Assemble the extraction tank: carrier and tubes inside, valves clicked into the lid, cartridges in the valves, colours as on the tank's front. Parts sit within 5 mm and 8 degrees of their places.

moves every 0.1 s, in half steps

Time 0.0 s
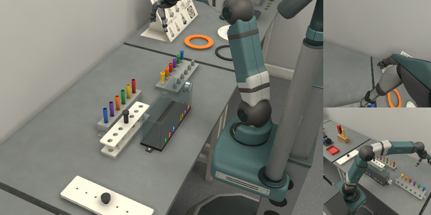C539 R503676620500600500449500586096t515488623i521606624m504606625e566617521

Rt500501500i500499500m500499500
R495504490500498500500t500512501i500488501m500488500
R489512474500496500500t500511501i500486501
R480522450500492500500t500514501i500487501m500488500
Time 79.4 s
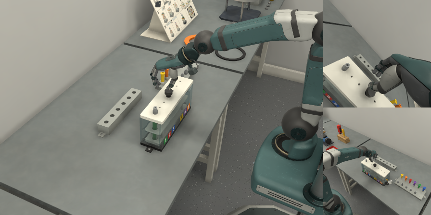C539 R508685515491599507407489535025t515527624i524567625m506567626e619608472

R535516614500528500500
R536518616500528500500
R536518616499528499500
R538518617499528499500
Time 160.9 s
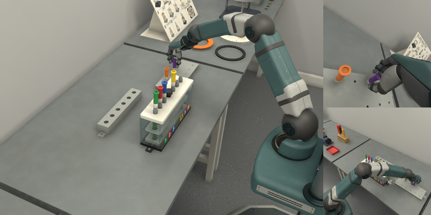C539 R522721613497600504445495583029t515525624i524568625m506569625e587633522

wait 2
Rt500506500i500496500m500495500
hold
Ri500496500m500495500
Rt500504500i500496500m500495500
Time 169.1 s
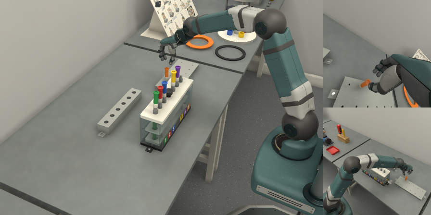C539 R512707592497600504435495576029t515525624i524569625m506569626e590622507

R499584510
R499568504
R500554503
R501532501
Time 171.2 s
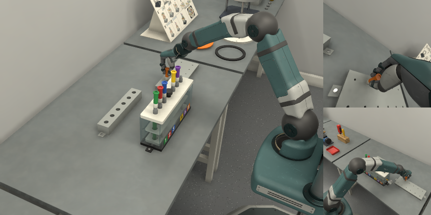C539 R512721593497600504435495576008t515532624i524554625m507557625e585627512

R500496500t501512497i499496498m499494497
R499474499t501512496i499494498m499493497
R500446497t501513496
R502418491i498494498m500492496
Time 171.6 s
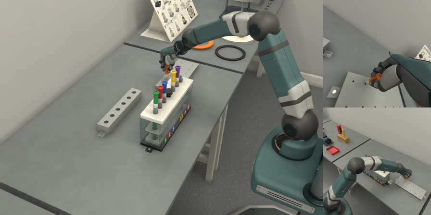C539 R512715592497600504435495576007t516534624i524554625m506557626e587625511

R505404483
R506398473500498500500
R511402461500496500500
R514412445500494500500
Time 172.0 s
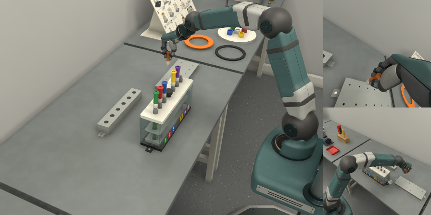C539 R514695587496600504434494575007t515534624i524554625m507557625e593618502

R517424430499494499500
R519444415499492499500t501515495i499493497m499491496
R523462405499490499500t501517494i498492497m499490495
R524476398500490500500t501519493
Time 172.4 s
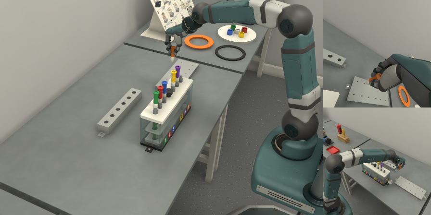C539 R518682570496600504430494571006t515534624i524554625m506557625e603611489

R524484395500488500500i498492497m499489495
R523490400499488499500
R522490407499488499500
R516492425499490499500
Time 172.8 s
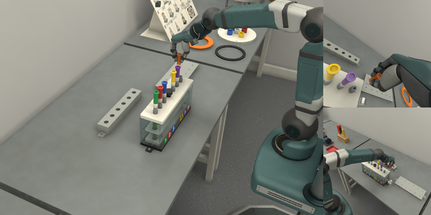C539 R523679550496600504424494565006t515534624i524553625m506557625e615608476

R510494447499492499500
R503500470t500515495i498494497m500490495
Rt500512496i498495498m500492496
hold
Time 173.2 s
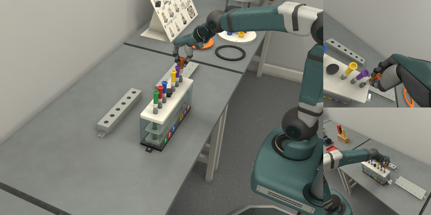C539 R525679542496600504422495562006t515534624i524554625m506557625e619608472

hold
R497504497501494496500
R496508499503490494500
R496512499
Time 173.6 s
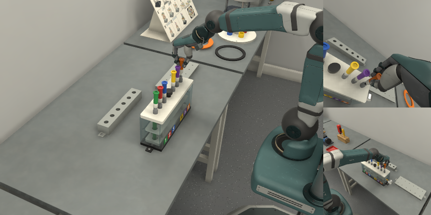C539 R524680542498600504419496559006t515534624i523554625m506557625e618608473

R499512499501498499500
R500512500
R500514500
R500512500
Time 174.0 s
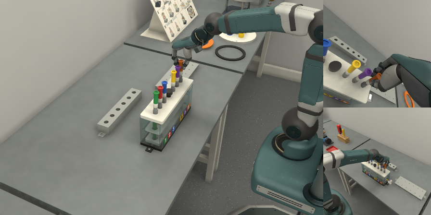C539 R524682542499600505419496558006t515534624i523554625m506557625e618608473

R500514500t500514496i499494498m500491496
R500512500t500516495i499493497m500490495
R500512500t500518494i498492497m500489495
R500516500
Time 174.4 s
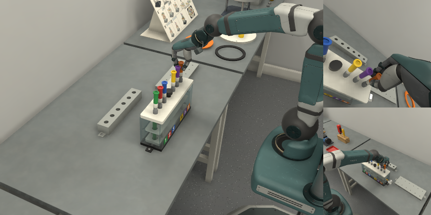C539 R524683542499600505419496558006t515534624i524553625m506557625e618608473

R500520500
R500522500
R500524500
R500524500t503519493m499490496
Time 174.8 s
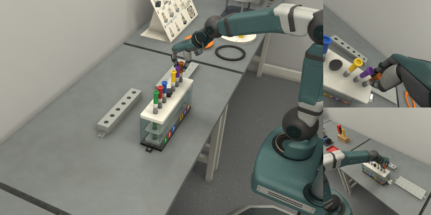C539 R524684542498600505419495558006t514534624i523553625m507557625e617608474

hold
hold
hold
R500506500t501510497i499496498m500495498
R500494500t500499500i500499500m500499500
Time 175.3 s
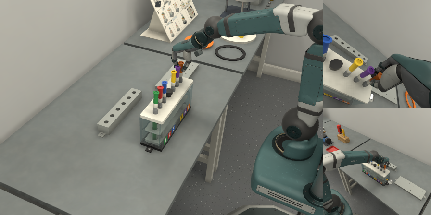C539 R524684542499600505419496558006t515534624i523553625m506557625e617608474

R500492500t500498500i500502500m500502500
R500490500t500496500i500504500m500504500
R500476500t500491500i501515500m500512499
R501460501t500479500i500526500m500522499
